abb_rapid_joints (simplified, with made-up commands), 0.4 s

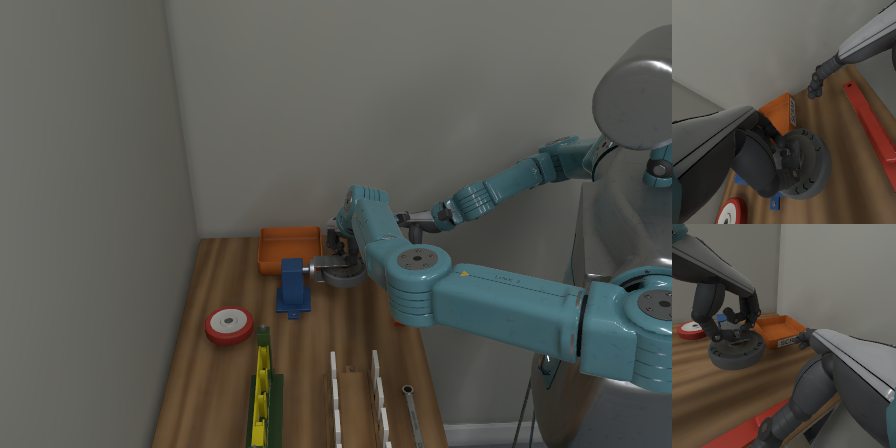R joints 32 63 -52 129 12 -58 112, 470 -220 961, 32 50 -80, 87 -48 5, 96, tips 15 -36 107, 21 130 107, 4 130 108. L joints 86 -8 -92 56 66 -50 28, 553 -151 984, 0 0 -100, -73 68 0, 6, tips 17 -31 107, 18 -61 108, 7 -43 74. Torso joints 358. Base. Camera 246 848 1745, 26 -80 -54, -95 -31 0
T_ROB_R: MoveAbsJ [31.7,62.6,-52.2,128.7,12.4,-58.1,111.5], v10, fine, tool0;
T_ROB_R: g_MoveTo 96.0;
T_ROB_R: Set_thumb [15.1,-36.3,106.6];
T_ROB_R: Set_index [21.1,130.0,106.7];
T_ROB_R: Set_middle [3.9,129.9,107.9];
T_ROB_L: MoveAbsJ [86.1,-8.2,-92.2,55.9,66.4,-50.5,28.1], v10, fine, tool0;
T_ROB_L: g_MoveTo 5.8;
T_ROB_L: Set_thumb [17.1,-31.4,106.9];
T_ROB_L: Set_index [18.2,-61.0,108.1];
T_ROB_L: Set_middle [6.6,-43.4,73.8];
Set_torso [358.2];
Set_base [0.0,0.0,0.0];

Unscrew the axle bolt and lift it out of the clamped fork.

T_ROB_R: MoveAbsJ [31.7,62.6,-52.1,128.8,12.4,-58.2,111.5], v10, fine, tool0;
T_ROB_R: Set_thumb [14.3,-36.6,106.8];
T_ROB_R: Set_index [21.2,129.9,107.4];
T_ROB_R: Set_middle [3.8,130.1,107.9];
T_ROB_L: MoveAbsJ [86.6,-5.2,-93.0,60.2,65.9,-50.4,30.0], v50, fine, tool0;
T_ROB_L: g_MoveTo 3.6;
T_ROB_L: Set_thumb [17.5,-32.7,106.6];
T_ROB_L: Set_index [17.4,-60.7,108.1];
T_ROB_L: Set_middle [6.6,-43.5,73.4];
